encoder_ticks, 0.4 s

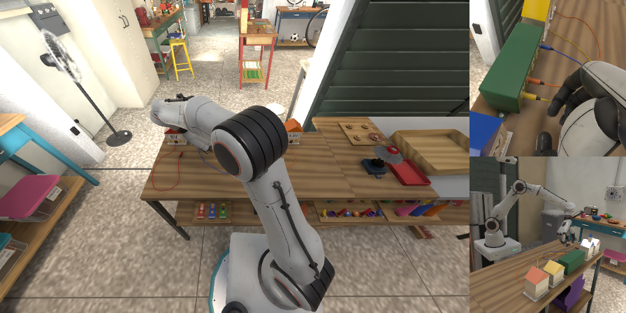R joints -47 29 86 -59 91 133, 582 347 943, 39 18 -90, -5 -98 -21, 14, tips 24 41 155, 24 93 157, 9 61 105, -14 57 93, -31 56 84. Torso joints 454. Camera 18 163 1516, 64 4 -77, 6 -100 0
1517,2376,3024,1379,3083,3563,14,24,41,155,24,93,157,9,61,105,-14,57,93,-31,56,84,454

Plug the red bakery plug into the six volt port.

1410,2492,2865,1295,3236,3551,14,24,41,155,25,92,157,9,61,106,-14,57,93,-30,55,85,454
